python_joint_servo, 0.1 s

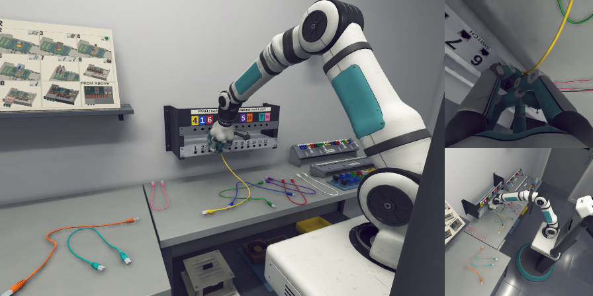R joints -7 27 93 -8 33 -73, 736 61 1025, 47 -3 -88, 7 100 1, 5, tips 0 -7 142, -14 4 115, 7 7 139, -6 13 141, 21 8 90. Torso joints 654. Base. Camera -142 447 1308, 87 -40 -27, -41 -91 2
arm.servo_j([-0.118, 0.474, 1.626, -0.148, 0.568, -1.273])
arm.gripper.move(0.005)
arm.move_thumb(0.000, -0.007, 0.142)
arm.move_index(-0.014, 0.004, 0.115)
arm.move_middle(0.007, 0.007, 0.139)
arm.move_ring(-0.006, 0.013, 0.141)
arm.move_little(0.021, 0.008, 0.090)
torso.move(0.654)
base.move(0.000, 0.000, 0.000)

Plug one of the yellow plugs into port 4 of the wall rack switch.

arm.servo_j([-0.119, 0.469, 1.631, -0.149, 0.554, -1.273])
arm.gripper.move(0.000)
arm.move_thumb(0.000, 0.006, 0.133)
arm.move_index(-0.019, 0.006, 0.107)
arm.move_middle(0.002, 0.000, 0.133)
arm.move_ring(-0.005, 0.005, 0.137)
arm.move_little(0.020, 0.007, 0.094)
